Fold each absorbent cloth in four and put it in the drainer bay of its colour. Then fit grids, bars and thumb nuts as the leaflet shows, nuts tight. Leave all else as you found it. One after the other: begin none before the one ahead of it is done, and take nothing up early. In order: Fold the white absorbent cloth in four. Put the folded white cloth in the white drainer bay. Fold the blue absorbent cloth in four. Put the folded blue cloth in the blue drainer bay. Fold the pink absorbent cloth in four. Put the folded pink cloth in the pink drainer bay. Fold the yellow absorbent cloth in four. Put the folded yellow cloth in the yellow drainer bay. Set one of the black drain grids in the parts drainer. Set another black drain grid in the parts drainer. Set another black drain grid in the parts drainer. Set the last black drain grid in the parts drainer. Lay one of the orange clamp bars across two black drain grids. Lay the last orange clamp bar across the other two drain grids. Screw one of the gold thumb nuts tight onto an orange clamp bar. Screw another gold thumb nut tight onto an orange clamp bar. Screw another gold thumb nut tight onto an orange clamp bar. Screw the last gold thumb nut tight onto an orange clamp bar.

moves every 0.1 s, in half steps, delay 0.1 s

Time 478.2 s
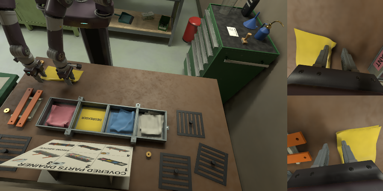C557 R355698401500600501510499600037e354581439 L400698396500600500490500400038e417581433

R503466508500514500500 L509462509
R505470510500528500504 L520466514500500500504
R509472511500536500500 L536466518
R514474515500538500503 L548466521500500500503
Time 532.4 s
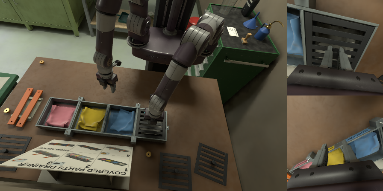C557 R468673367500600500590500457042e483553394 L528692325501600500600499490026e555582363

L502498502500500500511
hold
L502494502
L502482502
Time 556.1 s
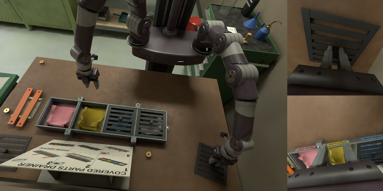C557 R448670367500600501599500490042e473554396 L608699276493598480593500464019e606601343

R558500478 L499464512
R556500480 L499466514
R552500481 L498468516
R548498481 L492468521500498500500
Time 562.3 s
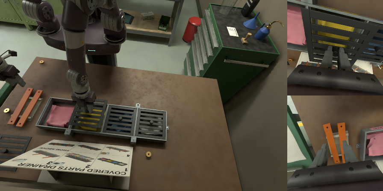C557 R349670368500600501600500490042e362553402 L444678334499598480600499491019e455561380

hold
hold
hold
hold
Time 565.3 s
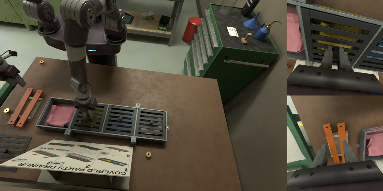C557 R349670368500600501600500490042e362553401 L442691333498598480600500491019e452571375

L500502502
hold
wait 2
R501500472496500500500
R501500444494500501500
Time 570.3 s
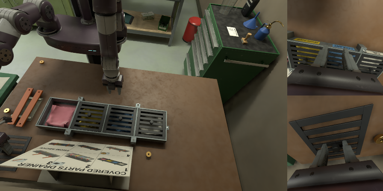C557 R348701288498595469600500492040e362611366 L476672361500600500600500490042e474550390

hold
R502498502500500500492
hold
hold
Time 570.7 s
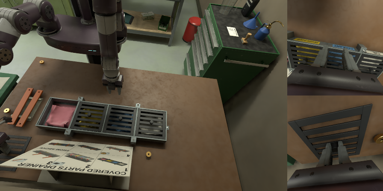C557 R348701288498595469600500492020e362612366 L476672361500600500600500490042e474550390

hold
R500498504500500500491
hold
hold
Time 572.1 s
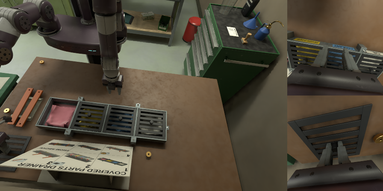C557 R348699289497595469600500492019e362608366 L475672361500600500600500490042e474550390

R501464512
R501466514
R503466514
R504468520
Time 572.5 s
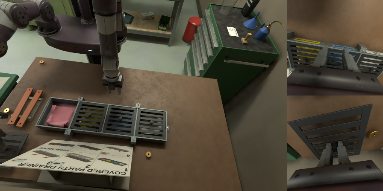C557 R348692291497595469600500492019e362600367 L476672361500600500600500490042e474550390

R504468526
R505468536
R508468543502502500500
R511470551
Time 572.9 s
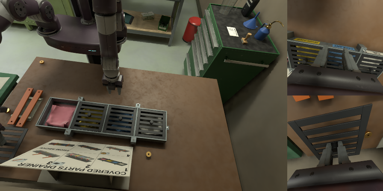C557 R349686297497595469600500491019e362589370 L475672361500600500600500490042e474550390

R514472557
R516476557
R516478557
R516484557500502500500
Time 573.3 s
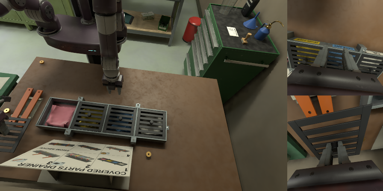C557 R352681309497595469600500491019e364578376 L476672361500600500600500490042e474550390

R517490555
R521494554
R525496552
R533500551
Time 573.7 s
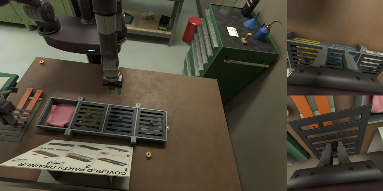C557 R356679319496595468600500490019e366571382 L475672361500600500600500490042e474550390

R539500550
R547498550
R549498548
R553500545
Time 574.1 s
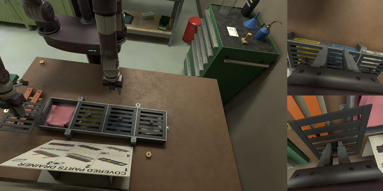C557 R365679330496595469600501490019e371566386 L476672361500600500600500490042e474550390

R556500541
R555498533
R555498525
R558500519
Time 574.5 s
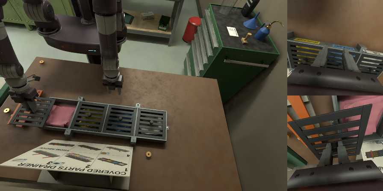C557 R376680336496595469600500490019e378565391 L476672361500600500600500490042e474550390

R561502512
R565504508
R565506508
R557508505
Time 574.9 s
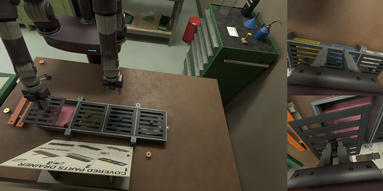C557 R389681338496595469600501490019e385568395 L476672361500600500600500490042e474550390

R547510504500500498500
R532510503
R520512502
R514514501
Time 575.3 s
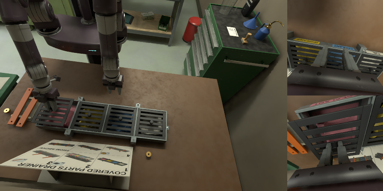C557 R396683338497595469600500490019e389571395 L476672361500600500600500490042e474550390

R512516501
R508516501
R504516502
R502510502
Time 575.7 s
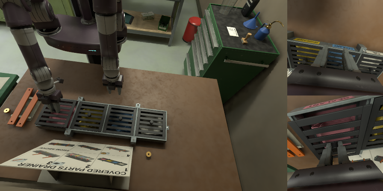C557 R398687338497595469600500490019e390575394 L476672361500600500600500490042e474550390

hold
R500498502
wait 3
R498498502
R498498500
hold
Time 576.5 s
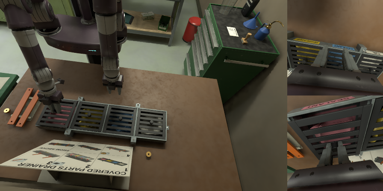C557 R399688338497595469600500490019e390575394 L476672361500600500600500490042e474550390

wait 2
R498498504
R501500506
R501500506
R503500506
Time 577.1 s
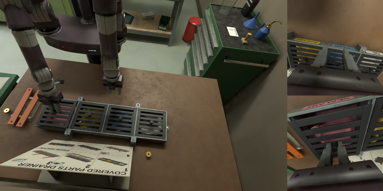C557 R399688338497595469600500490019e390576395 L476672361500600500600500490042e474550390

R503500508
hold
R500502504
R500504502
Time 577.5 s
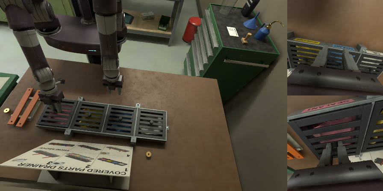C557 R399689339497595469600500490019e391576395 L476672361500600500600500490042e474550390

R500504502
R498502502
R498502502
R498504502
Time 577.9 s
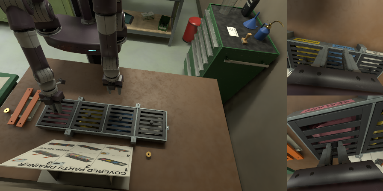C557 R399690339497595469600500490019e391577395 L476672361500600500600500490042e474550390

R500504502
R500504502
hold
hold
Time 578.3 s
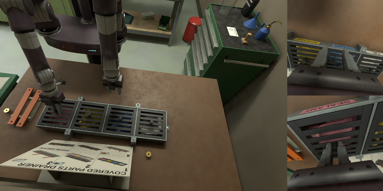C557 R399691339497595469600500490019e391578395 L476672361500600500600500490042e474550390

hold
R498498502500500500504
hold
R500498502500500500514
R500498502500500500509
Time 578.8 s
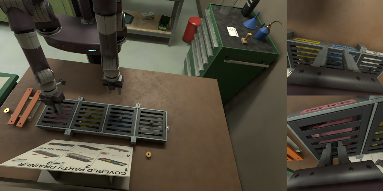C557 R399691339497595469600500490033e391578395 L476672361500600500600500490042e474550390

hold
hold
R498500502500500500514
hold
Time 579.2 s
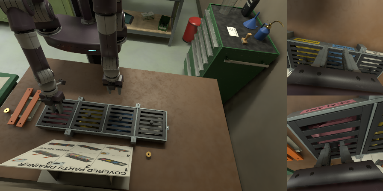C557 R399691339497595470600500490035e391578394 L476672361500600500600500490042e474550390

R500498502
hold
R500496502
R498482502
R498468502
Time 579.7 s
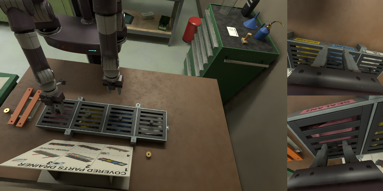C557 R399690339497595470600500490042e391577395 L476672361500600500600500490042e474550390

R500460504
R500460504
R500460502
R498462502
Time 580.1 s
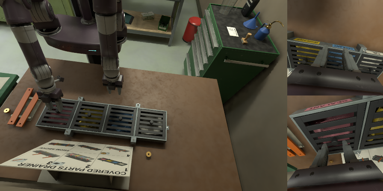C557 R399682340497595469600500490042e390570397 L476672361500600500600500490042e474550390

R500476500
R500492502
hold
R498498502
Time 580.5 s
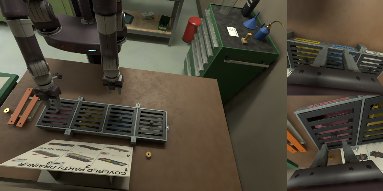C557 R399679339497595469600500490042e390568398 L476672361500600500600500490042e474550390

hold
R494496505
R473488515504500500500
R448478525510500499500
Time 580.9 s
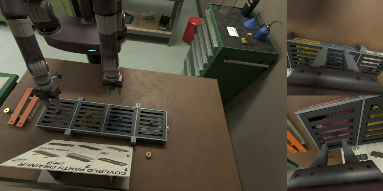C557 R397678340497595470600500490042e389566398 L476672361500600500600500490042e474550390

R435476530514502499500
R435480532514502499500
R439486532514500499500
R441488532514500499500
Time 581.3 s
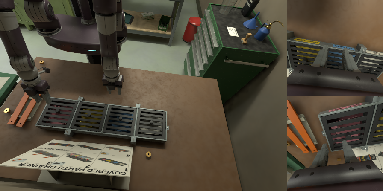C557 R384674346498598479599500490042e382560398 L476672361500600500600500490042e474550390

R441492532514502499500
R442494528512502499500
R446500527512500501500
R448504527510500501500
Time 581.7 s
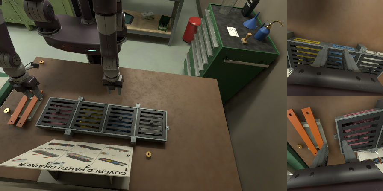C557 R372673352499599488599500489042e375558398 L476672361500600500600500490042e474550390

R450510525510502499500
R452514525508502499500
R454520523508500501500
R456524524508500501504
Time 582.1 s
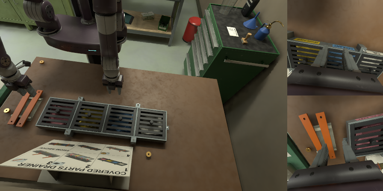C557 R362676357500600494599499489042e369559397 L476672361500600500600500490042e474550390

R458530524508502501500
R462532522508502501500
R477520514506500499497
R493506507
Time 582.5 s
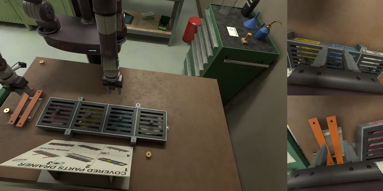C557 R355682360501600500599499488043e364564394 L475672361500600500600500490042e474550390

R500498502
hold
hold
hold
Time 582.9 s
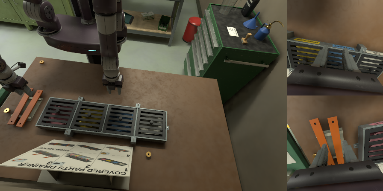C557 R355682360500600500599500488043e364564394 L476672361500600500600500490042e474550390

R500518496
R499536490500500500503
R499542488
R499540490498500500497
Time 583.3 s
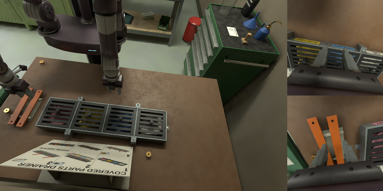C557 R355688358500600501599500488046e363569390 L476672361500600500600500490042e474550390

R499534494
R500530498
R500528500
R500526502
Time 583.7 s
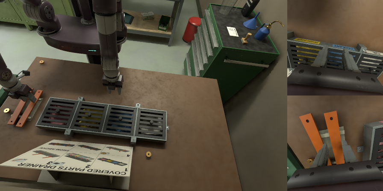C557 R354695357500600500599500488041e362575387 L476672361500600500600500490042e474550390

R500522500
R500520500
R500518502
R500514502
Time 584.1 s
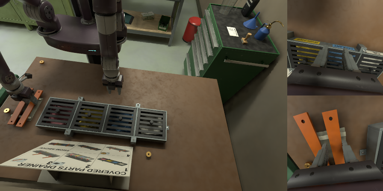C557 R354700357500600500599500488041e362578385 L475672361500600500600500490042e474550390

R500508502
hold
hold
hold
R502498502500500500497
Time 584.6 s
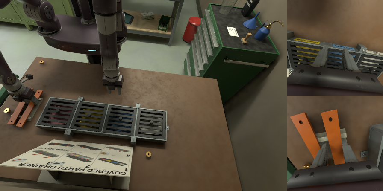C557 R354701357500600500599500488041e362579385 L476672361500600500600500490042e474550390

R504498500500500500493
R504498500
R504498502
hold
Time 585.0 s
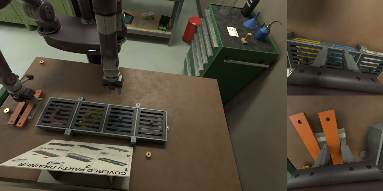C557 R355701357500600500599500488034e362579385 L476672361500600500600500490042e474550390

R500498502500500500488
hold
R500498502
hold
R500498502500500500490
hold
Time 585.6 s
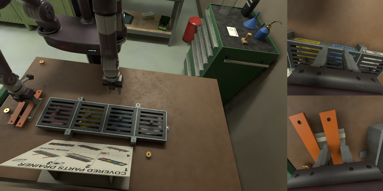C557 R355701357500600500599500488031e362579385 L476672361500600500600500490042e474550390

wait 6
R500490502
R500484502
R500476502
R500474502
R502470502
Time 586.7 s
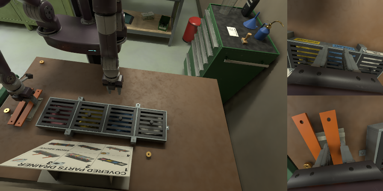C557 R355698357500600500599500488031e363576386 L475672361500600500600500490042e474550390

R502468502
R508460499
R516454498
R526446496
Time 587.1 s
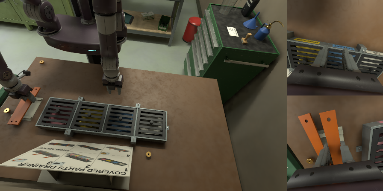C557 R356691357500600500599500488031e364570389 L475672361500600500600500490042e474550390

R536444495
R543452492
R549464491
R553478489
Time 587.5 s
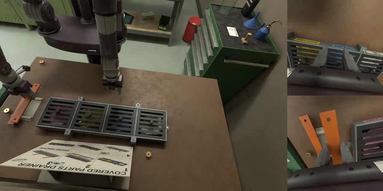C557 R364681355500600500599500488031e370563392 L476672361500600500600500490042e474550390

R559488488500498500500
R569494487
R577494487
R581494486
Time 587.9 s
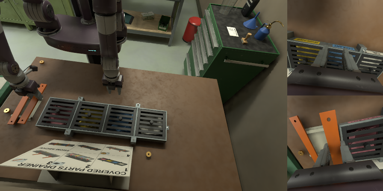C557 R377679353499600500599501489031e379563391 L475672361500600500600500490042e474550390

R579494486
R575496489
R569498489500498498500
R559498490
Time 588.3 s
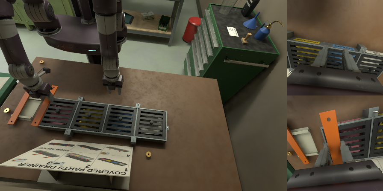C557 R393678350499600500599501489031e387564390 L476672361500600500600500490042e474550390

R552500493
R548504493
R546508494
R542508494
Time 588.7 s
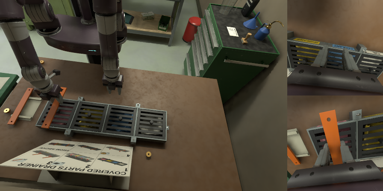C557 R403679348499600501599501490031e393566389 L476672361500600500600500490042e474550390

R538510494
R534512495
R528512499
R518506500
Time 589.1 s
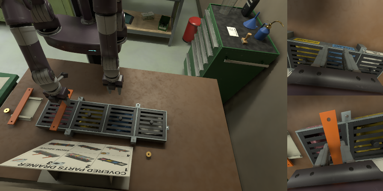C557 R411682347499600501599501490031e398569387 L476672361500600500600500490042e474550390

hold
hold
hold
hold
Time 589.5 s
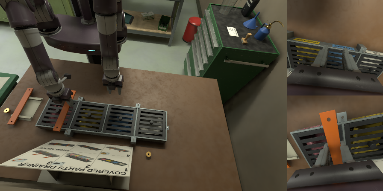C557 R413682347500600500599500490031e398570387 L476672361500600500600500490042e474550390

R510502499
R520506496
R524508496
R522506498498498498500
